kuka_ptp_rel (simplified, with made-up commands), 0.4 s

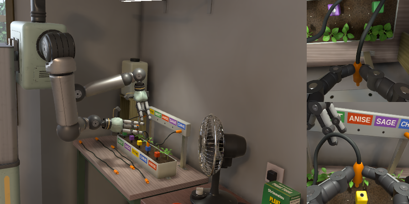R joints 6 0 -64 82 70 -13 85, 553 1 193, 98 -13 -17, -9 -98 20, 7, tips 0 -13 143, 23 79 145, 0 12 144, -23 78 145. L joints 33 -8 -6 77 -20 -106 -69, 645 115 224, 11 2 -99, 13 99 4, 4, tips 0 11 143, 23 -78 145, 0 -11 144, -23 -86 142. Torso joints 916. Base. Camera -318 -1597 751, 51 83 -22, 86 -51 5

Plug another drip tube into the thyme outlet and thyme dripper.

R: PTP_REL {A1 0.97, A2 -3.57, A3 1.06, A4 -7.12, A5 1.54, A6 5.36, A7 4.60}
R: GRIP(0.0)
L: PTP_REL {A1 1.42, A2 -0.55, A3 0.95, A4 -4.10, A5 -0.12, A6 1.59, A7 -1.26}
L: GRIP(0.0)
